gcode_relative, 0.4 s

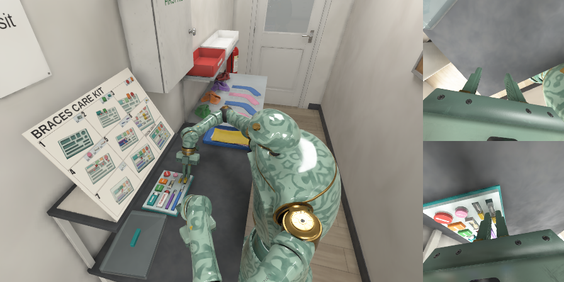R 465 -243 46, 12 40 -91, -95 32 1, 11. L 409 170 124, -2 -2 -100, -88 -47 2, 50. Base. Camera 400 583 887, -6 -80 -60, -100 7 0

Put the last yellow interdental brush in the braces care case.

T1 G91 G1 X0.8 Y-0.6 Z-1.5 A0.0 B0.0 C0.0 S8.8
